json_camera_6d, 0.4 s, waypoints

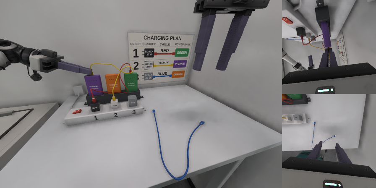R 190 -79 261, 0 90 44, 100 -2 5, 58. L -237 -102 428, 92 18 36, -25 -44 86, 5. Base. Head -3 26. Camera 261, 0 -90 -44
{"right": {"position": [0.190, -0.079, 0.261], "rotation": [-0.056, -0.439, 0.897, 0.998, -0.022, 0.052], "gripper": 0.058}, "left": {"position": [-0.237, -0.102, 0.428], "rotation": [-0.314, 0.878, 0.361, -0.247, -0.443, 0.862], "gripper": 0.005}, "base": [0.000, 0.000, 0.000], "head": [-0.054, 0.457]}

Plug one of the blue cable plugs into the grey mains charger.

{"right": {"position": [0.190, -0.079, 0.261], "rotation": [-0.056, -0.438, 0.897, 0.998, -0.022, 0.052], "gripper": 0.058}, "left": {"position": [-0.237, -0.101, 0.428], "rotation": [-0.317, 0.878, 0.360, -0.247, -0.442, 0.862], "gripper": 0.024}, "base": [0.000, 0.000, 0.000], "head": [-0.055, 0.457]}
